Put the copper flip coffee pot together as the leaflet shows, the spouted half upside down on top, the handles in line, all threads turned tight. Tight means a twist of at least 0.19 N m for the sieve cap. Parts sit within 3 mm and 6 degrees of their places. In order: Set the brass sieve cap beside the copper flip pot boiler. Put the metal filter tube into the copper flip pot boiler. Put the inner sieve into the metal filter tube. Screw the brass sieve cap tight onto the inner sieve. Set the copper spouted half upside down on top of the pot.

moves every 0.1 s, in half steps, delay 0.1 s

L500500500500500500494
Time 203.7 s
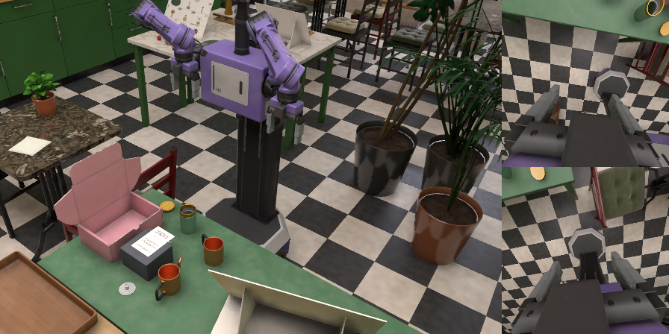C535 R448691642500600500420500560094e403636713 L537687560500600500420500560094e518624642

L487508502
L466520502500500500488
L438538503
L414552506500500500494e477508511
L396564509e489504509
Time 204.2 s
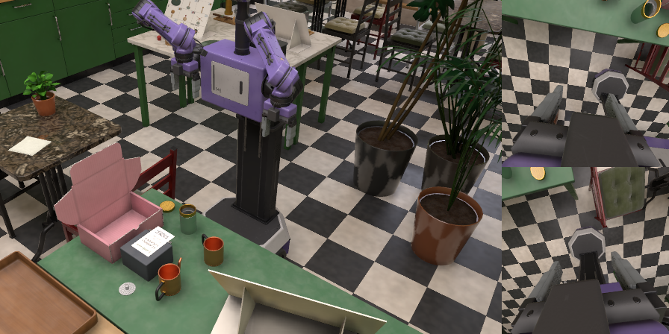C535 R448691642500600500420500560094e403636713 L528693561500600500420500560076e514626643

L384570509e507496504
L379572510e514496494
L377572508e510498482
L377574508e504504471
L376576510e498512463
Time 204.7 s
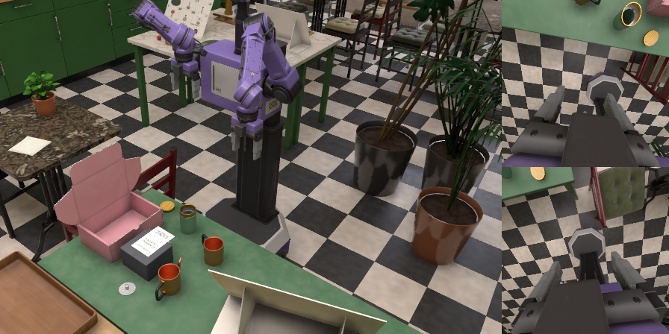C535 R449691642500600500420500560094e403636713 L504707563501600500420500560076e515626642

L376576510e490520457
L374574508e480528453
L376574507e473534449
L376574507e465544450
L377574508e462552450
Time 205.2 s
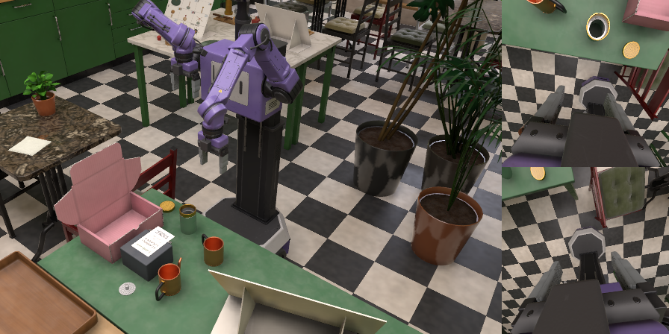C535 R448691642500600500420500560094e403636713 L474726565501600500420500560076e510633631

L377574508e454562456
L377574508e452572455
L377576508e452580455
L384576506e455586457
L398576506e457590464
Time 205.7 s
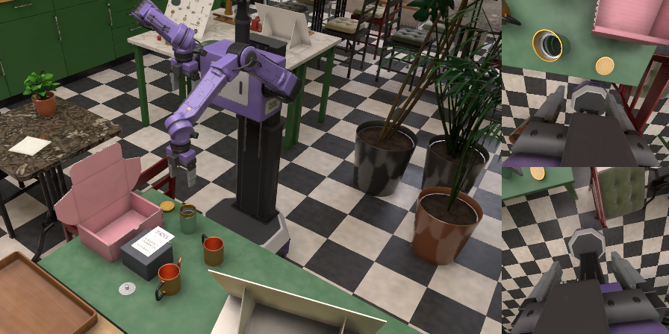C535 R448691642500600500420500560094e403636713 L447742567501600501420500560076e499649621

L427570504e469578469
L458560502e480558477
L483540498e492532485
L496522499
hold
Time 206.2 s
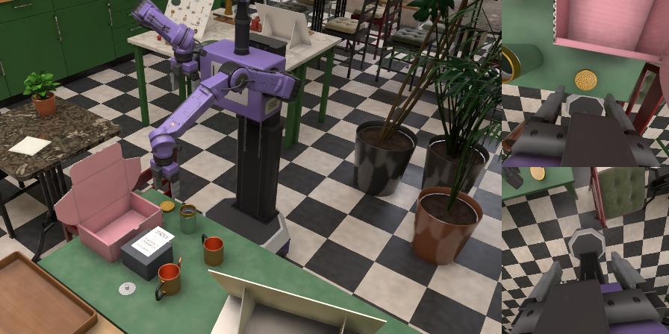C535 R448691642500600500420500560094e403636713 L437754568500600500420500560076e495661616

hold
hold
hold
L501502499
L498518496
L496538496
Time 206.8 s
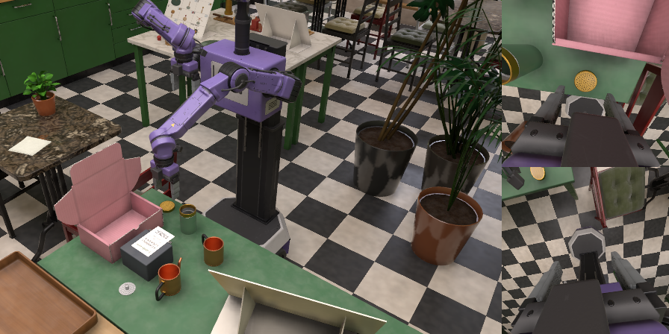C535 R448691642500600500420500560094e403636713 L437755568500600500420500560076e494661616

L496556496
L497560497
L499556499
L500548500
L501532501
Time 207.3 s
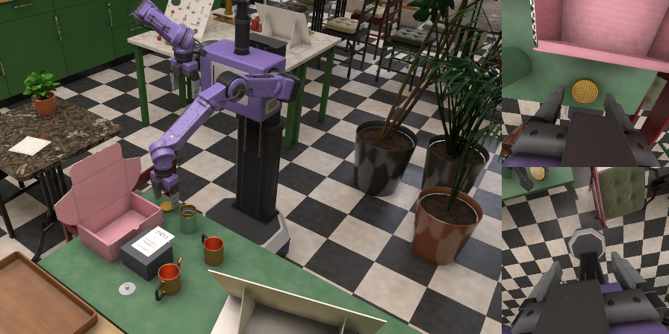C535 R448691642500600500420500560094e403636713 L437766567500600500420500560076e493669614

hold
hold
hold
hold
L500498500500500500468
hold
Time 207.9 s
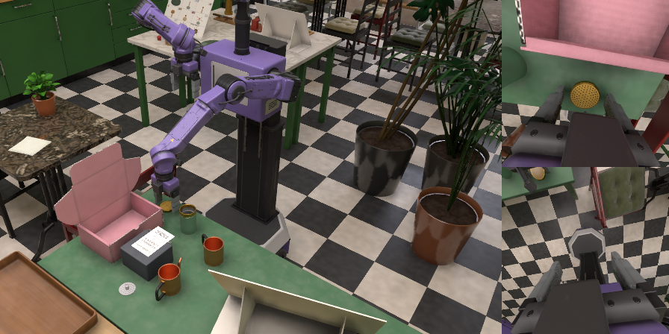C535 R448691642500600500420500560094e403636713 L437769567500600500420500560069e492671614

hold
L500500500
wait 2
L501476501
L505452507
L518424524
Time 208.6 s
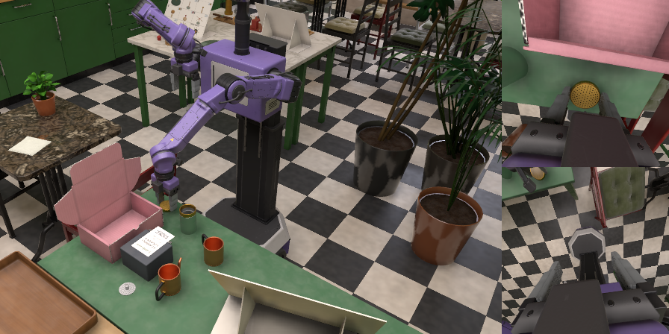C535 R448691642500600500420500560094e403636713 L437767567500600500420500560056e492671614

L537412549
L554406572e546374541
L563410586e558376549
L564420587
L560432580
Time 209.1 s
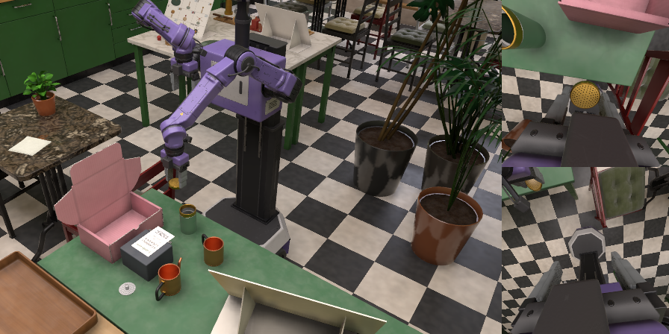C535 R448691642500600500420500560094e403636713 L446748580499600499420500560056e500648621

L547446564
L534462546
L520478526
hold
hold
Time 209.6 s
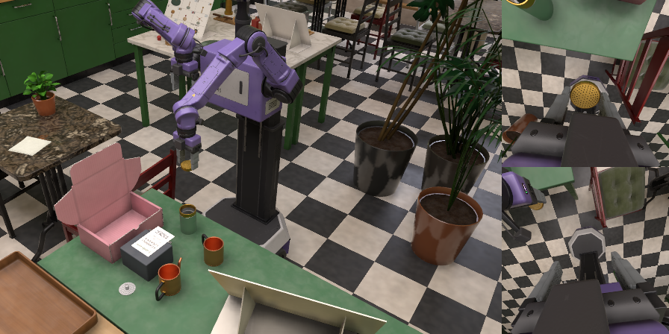C535 R448691642500600500420500560094e403636713 L455738591500600500420500560056e509633631

hold
hold
hold
B500500504
B500500512
B500500522
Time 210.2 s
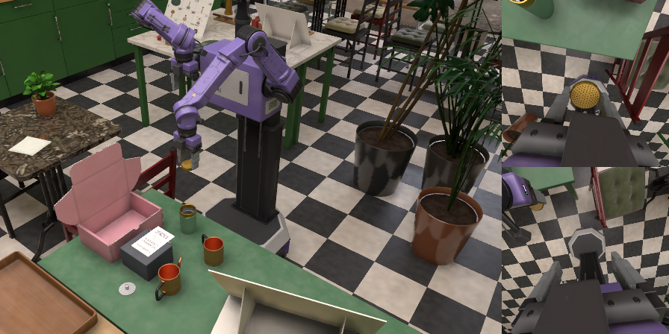C535 R449691642500600500419500559094e403636711 L456738591500600500420500559056e510633631

B500500530
L504500498 B500500538
R503500500 B500500546
B500500553
B500500560
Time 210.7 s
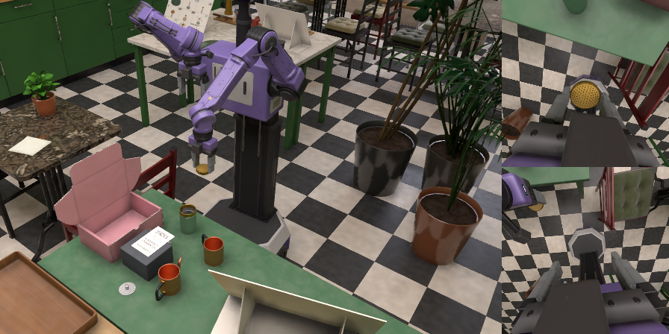C535 R458691635500600500413500549094e403636700 L472739585500600500413500549056e518633632

B500500566
B500500572
R503500500 L503500500 B500500576
B500500580
B500500582
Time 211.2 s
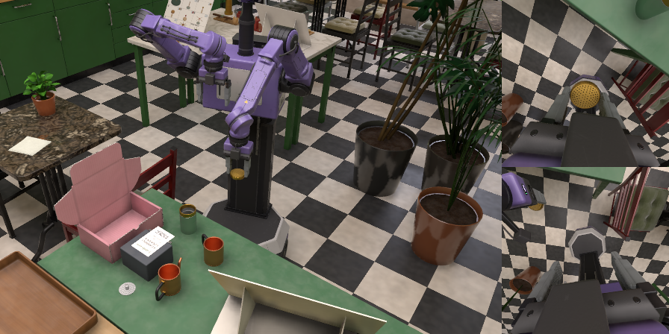C535 R481691623500600500402500522094e411636668 L509739580500600500402500522056e541633638

B500500584
R500498500 B500500585
B500500586
B500500585
B500500583
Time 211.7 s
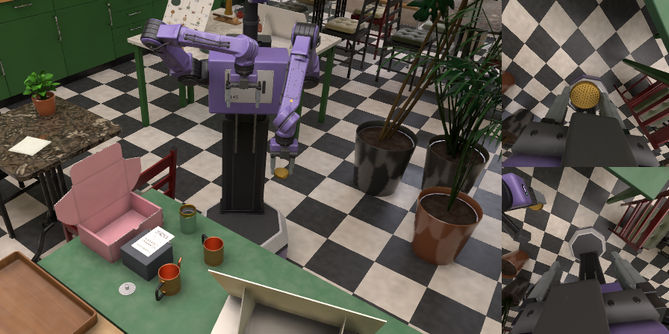C535 R506691619500600500400500494094e424636646 L544739585500600500400500494056e558633648

B500500580
B500500577
B500500573
B500500567
B500500561
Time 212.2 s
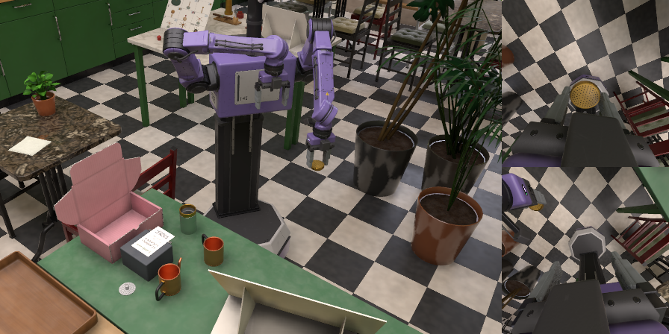C535 R532691622500600500406500466094e445636624 L578739600500600500406500467056e573633665

B500500554
L499498499 B500500547
B500500539
R497500500 B500500531
L497500500 B500500523
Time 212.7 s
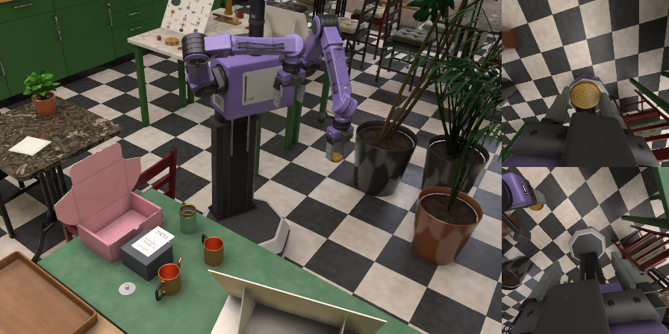C535 R547691628500600500413500450094e463636614 L596738614500600500413500451056e580633678

B500500514
L496500499
B504500495
R499500499 B511500484
B519500473
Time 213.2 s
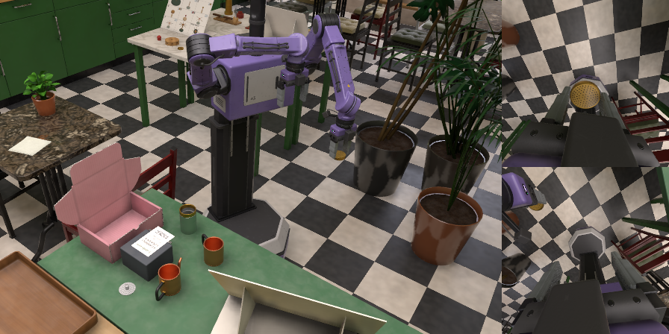C535 R548690628500600500414500449094e466636611 L598738614500600500414500449056e582633678

R500502492 L501502493 B527499463
B534499454
B540498446
B545497438
L499500499 B550497431
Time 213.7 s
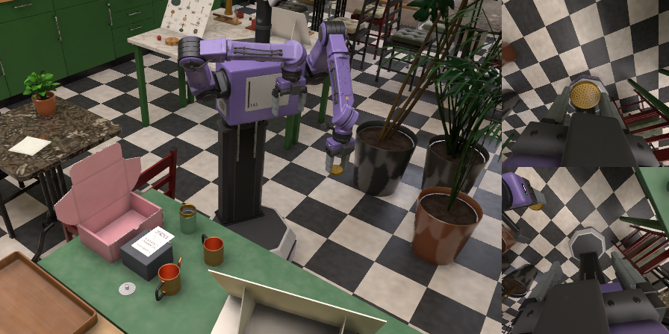C535 R543691608500600500407500462094e460636605 L590738587500600500407500463056e583633657

L497500497 B554496428
B558496423
B560495420
B561495418
B561495418
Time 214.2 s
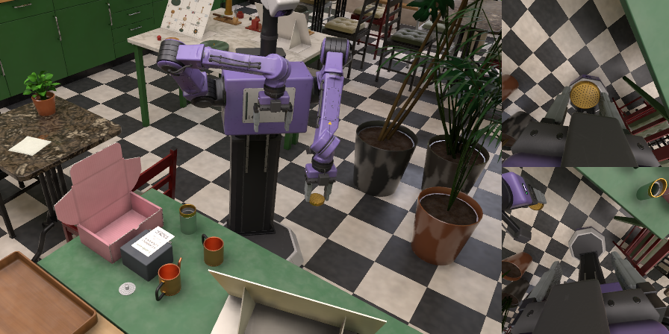C535 R523691571500600500400500493094e442636595 L561739537500600500400500493056e575633603

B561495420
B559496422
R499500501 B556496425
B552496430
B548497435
